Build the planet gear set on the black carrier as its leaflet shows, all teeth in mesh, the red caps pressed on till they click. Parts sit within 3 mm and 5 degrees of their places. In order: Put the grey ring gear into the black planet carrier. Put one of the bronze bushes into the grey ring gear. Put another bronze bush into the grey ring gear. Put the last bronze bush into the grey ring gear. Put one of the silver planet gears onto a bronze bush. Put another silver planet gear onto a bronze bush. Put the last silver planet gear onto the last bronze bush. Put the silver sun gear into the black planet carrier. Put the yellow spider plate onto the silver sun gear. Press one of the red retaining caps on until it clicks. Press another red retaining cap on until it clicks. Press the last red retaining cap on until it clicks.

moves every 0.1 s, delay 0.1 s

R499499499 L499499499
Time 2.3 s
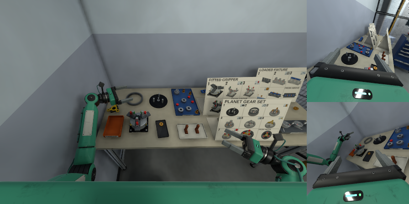C548 R584627312421510561558544569110e597641193 L463629387589514544544504410110e421649275

R500496499 L499496499
R500489499e501491501 L499489499e500491501
R499481499e500482501 L500481499e500482501
R499477498e501478501 L500476499e500478501
R499475498e502479501 L499475498e500479502
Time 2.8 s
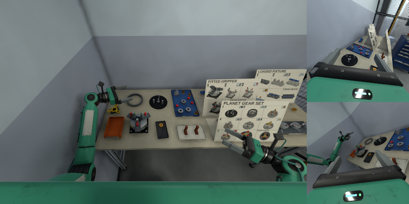C548 R583626312421510561558544569110e597641193 L463628387589514544544504410110e421649275

R500477499e501480501 L499476499e500479501
R500482499e499481501 L500482499e500480500
R499489499e498484500 L500489499e501483499
R499496499
hold
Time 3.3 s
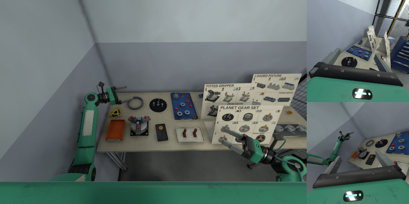C548 R583627312421510561558544569110e597641193 L463629387589514544544504410110e421649275

hold
hold
hold
B501498499
B504492498
B507484496
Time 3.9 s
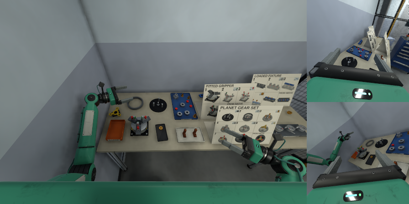C548 R584627312421510561559543569110e598641193 L464629387589513544544504410110e422649275

B511476494
B515467492
B518460490
B521454488
B523448486
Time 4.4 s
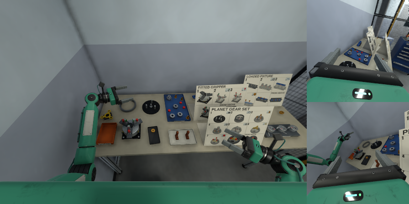C548 R584627312421510561558544568110e600641194 L463629387589514544544504410110e425649277

B525444485
B526441485
B527439484
B528439484
B528438484
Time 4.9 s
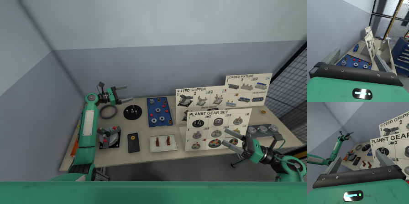C548 R584627312421510561558544569110e597641193 L463629387589514544544504410110e421649275

B527440484
B525443485
B524447486
B521453488
B519459489
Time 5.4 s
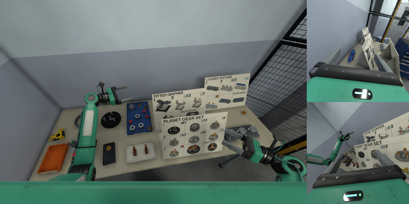C548 R583627312421510561558544569110e598641193 L463629387588514544544504410110e423649276

B516465491
B512473493
B508481495
B505490497
hold
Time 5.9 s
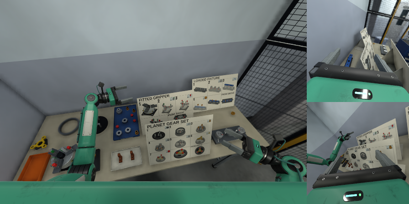C548 R583627311421510561558544569110e596641192 L462629387588514544544504410110e420649274

hold
hold
hold
hold
hold
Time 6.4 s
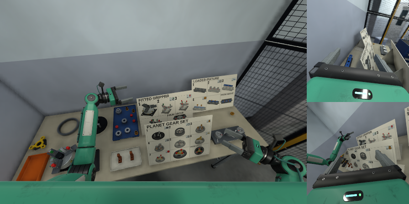C548 R584627312421510561558543569110e597641193 L463629387589514544544504410110e421649275

hold
hold
L493502498499499500500
L486506498498497501500
L474511497496494502500
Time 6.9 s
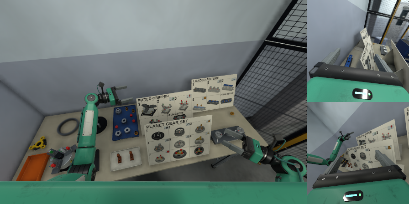C548 R584627312421510561558544569110e597641193 L460630387587515546546503411110e420649274

L464516495495492503496
L456520494494490504500
L452521494493489504496
L450521494492489504500
L450522494492489504500
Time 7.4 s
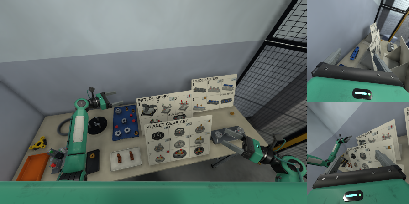C548 R584627312421510561558544569110e597641193 L437641385576528559562496422104e410650265

L451522495493489504500
L451523494493489505496
L450522494493489505500
L450522494492489504500
L451522493492489504500
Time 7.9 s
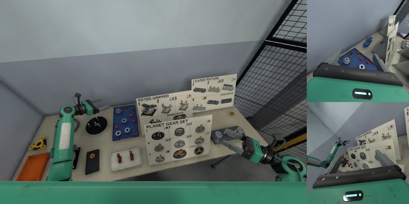C548 R584627312421510561558544569110e597641193 L409654382560542568577491437100e401649258

L450523493493489505496
L452522493493489505500
L451521493492488505500
L450522493492488504500
L449522492493489504495
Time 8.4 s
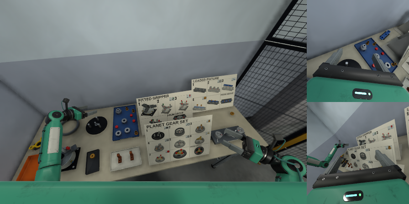C548 R584627312421510561558544569110e597641193 L385665379543556571588491454096e393646254

L451522492493489505500
L451521492492489505500
L451521492492488504500
L450521492493488505496
L451522492493489505500
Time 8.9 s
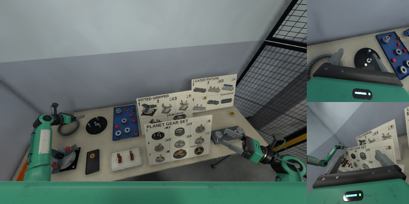C548 R584627312421510561558543569110e597641193 L354680375521570569597493478087e387642256

L451520492493489504500
L451521491492489504500
L452521492492489505500
L465521493494492504500
L479519495497495503497
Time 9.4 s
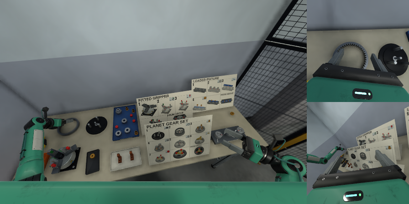C548 R584627312421510561558543569110e597641193 L331691372504579562600498495087e381636263

L491512497
hold
hold
hold
hold
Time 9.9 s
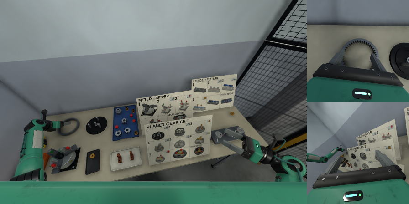C548 R584627312421510561558543569110e597641193 L327696371501580560600500498084e381635264

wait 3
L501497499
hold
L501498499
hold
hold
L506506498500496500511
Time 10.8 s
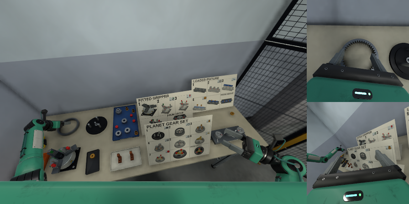C548 R584627312421510561558543569110e597641193 L327695371501580560600500498084e381635264

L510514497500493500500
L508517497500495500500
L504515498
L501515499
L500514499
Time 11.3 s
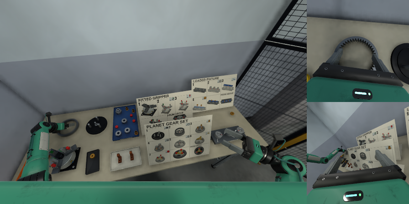C548 R584627312421510561558543569110e597641193 L330704370497580560600500505095e385638265

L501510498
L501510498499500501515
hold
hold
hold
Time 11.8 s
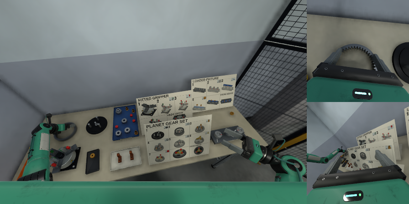C548 R583627313421510561558543569110e597641194 L329704370497579561600500506109e384638266

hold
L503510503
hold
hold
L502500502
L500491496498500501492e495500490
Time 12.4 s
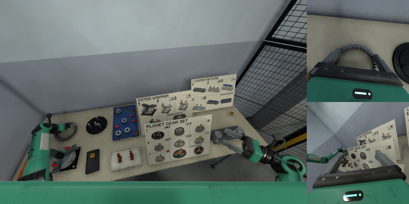C548 R583627312421510561558544569110e597641194 L329704371497579561600499505109e384638265

L499484489498501501500
L499481481497502500483
L501490474495503500500
L502499474494504500500
L501502484496502500500
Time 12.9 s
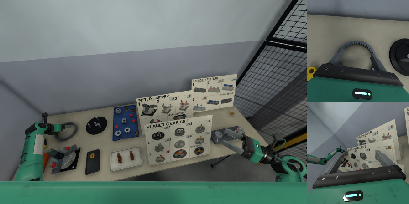C548 R584627312421510561558543569110e597641193 L329699360499584554600500501084e381638255

L500500495498501500500
hold
L501499499
hold
hold
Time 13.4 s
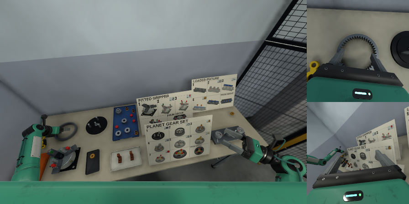C548 R584627312421510561558543569110e597641193 L329699359500585553600500500084e381638254

hold
L501499498
hold
hold
hold
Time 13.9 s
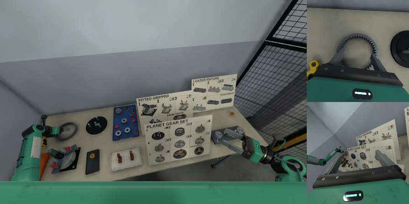C548 R584627312421510561558544569110e597641193 L330699358500585553600500500084e381638253

L502507502500500500510
L503515504500501500500
L503517503
L501514501
L500508499
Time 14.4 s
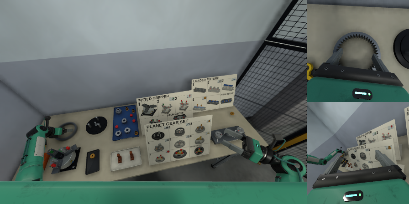C548 R584627312421510561558544569110e597641193 L330706360500585553600500499094e382639257

L500501498500500500516
hold
hold
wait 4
L501484499
L503469500
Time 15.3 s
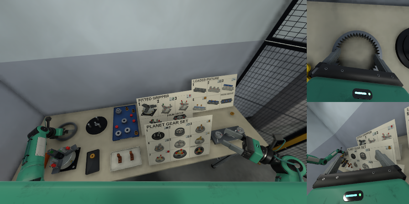C548 R584627312421510561558543569110e598641193 L330707359501585552600500499106e382639256

L509455503
L520453504e497501486
L535465508e505505490
L547480512501499500500e515510495
L553490514e521513499
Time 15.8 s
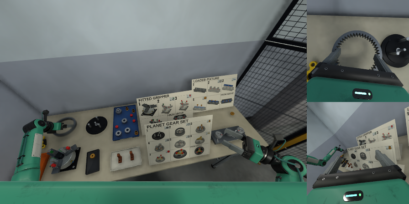C548 R584627312421510561558543569110e598641193 L342689362500585552600500500106e385641251

L553492513e530517504
L554493513502500500500e546523512
L553493512501499500500e559523518
L553493512e565519523
L550493512501499500500e565513523
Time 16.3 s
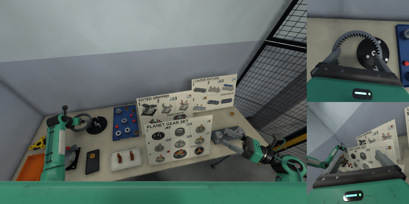C548 R584627312421510561558543569110e598641193 L370687369499585552600500502106e411652257

L539502510e553508518
L525509506e531504509
L511506501e512501503
hold
L500497498
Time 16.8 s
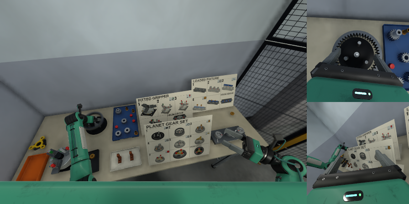C548 R584627312421510561558543569110e597641192 L385690373498585553600500503106e426654262

hold
hold
hold
hold
hold
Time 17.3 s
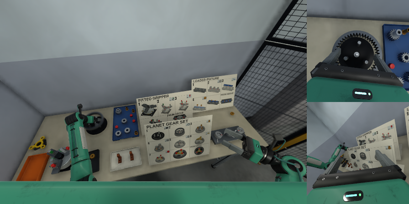C548 R584627312421510561558544569110e597641192 L385690373499585553600500503106e426654262

L499505499501501500500
L500513500501502500500
L500518499
L500518499
L500518498
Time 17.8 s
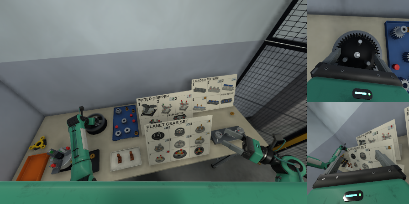C548 R584627312421510561558544569110e597641192 L385698374500585553600500501106e426654262

L500514498
L501506498
L501499498
hold
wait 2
L500498499
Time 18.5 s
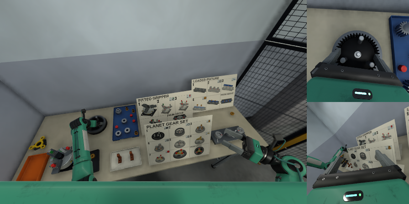C548 R584627312421510561558544569110e597641193 L385703374500585553600500501106e426654262

L501499500
L501500500
L501501499
L500502498
L500503498
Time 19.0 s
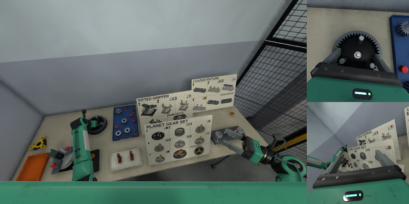C548 R584627312421510561558544569110e597641193 L385705374500585553600500501106e426654262

L500505498
L500506498
L500500500
L500500499
hold
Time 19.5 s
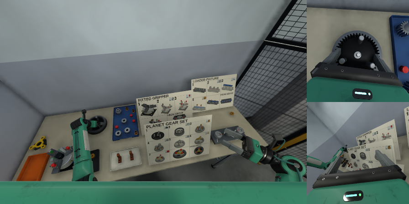C548 R584627312421510561558544569110e597641193 L385705374500585553600500501106e426654263

hold
hold
hold
L500500499500500500492
L500500498
hold
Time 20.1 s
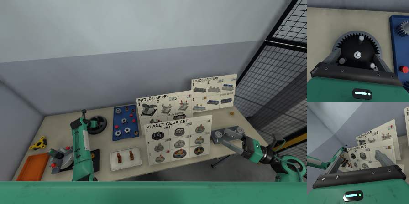C548 R584627312421510561558544569110e597641193 L385705374500585553600500501098e426654262

L500499499
hold
hold
L500499499500500500503
hold
hold
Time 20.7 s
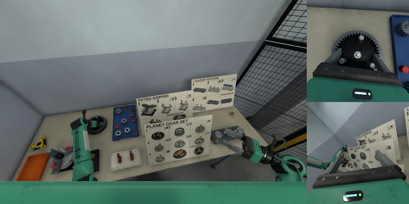C548 R584627312421510561558544569110e597641193 L385705374499585553600500501101e426654262

L499499499
hold
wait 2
L500485499
L502470501500501500494
L510462507500503500500
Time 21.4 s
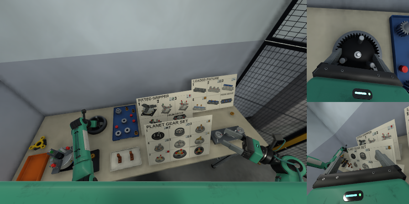C548 R584627312421510561558544569110e597641193 L385700374500585553600500501101e427654263

L521464514500505499484e502497512
L533478523501508499500e504495516
L541493529502512500489e506494519
L544500532502514500500e507494521
L544501531502514499488e506493522
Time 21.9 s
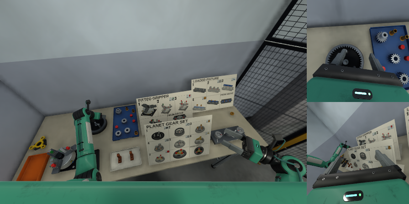C548 R584627312421510561558544569110e597641193 L401689386508584554599500485073e429652272

L544501531502513499500e506491523
L545500531503514499489
L544500530503514499500
L544501530502514499489
L543502530502513499500
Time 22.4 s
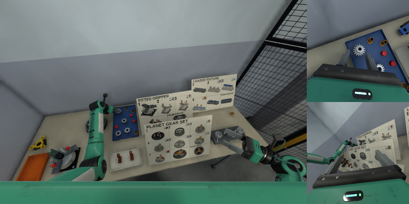C548 R584627312421510561558544569110e597641193 L426690403524581553591499460041e433646286

L540505528502512499500
L529514519502508500500
L513521509501504500500
L504515502
hold
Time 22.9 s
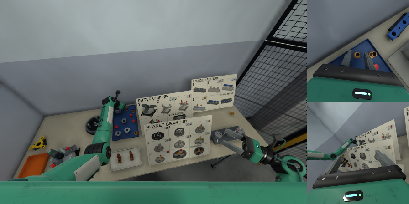C548 R583627312421510561558544569110e597641192 L441697414533580550584500446039e436639296

hold
hold
L501505500500500500493
L502511501
L501512501
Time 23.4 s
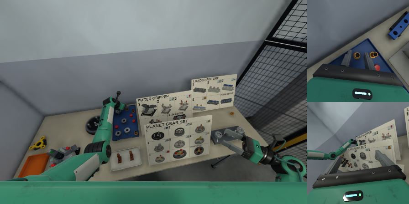C548 R583627312421510561558544569110e597641193 L442700415533580550584500446032e436639297

L500509500
L499505499
hold
hold
L500499499500500500468
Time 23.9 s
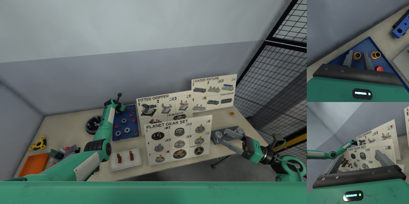C548 R583627312421510561558544569110e597641192 L442703415533580550584500446032e436638298

L500499499
hold
hold
hold
hold
L499485499
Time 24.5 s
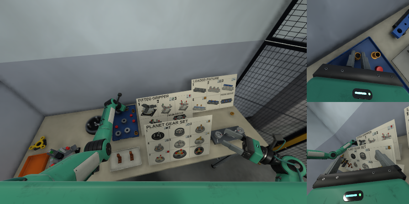C548 R583627312421510561558544569110e597641192 L442703415533580550584500446018e436638298

L498471498
L493462493
L486461487500499500500e493510486
L474473478500497500500e488513480
L464487471500495499500
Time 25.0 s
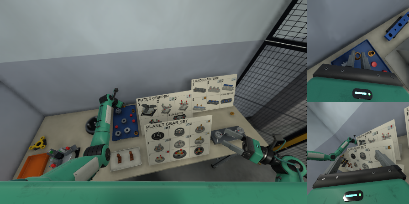C548 R583627312421510561558544569110e596641192 L435686410531580551585500448018e434643290

L460495468500495499500
L459498468500495500500
L459499467500495500500
L459499467500495500500
L459499467500494500500
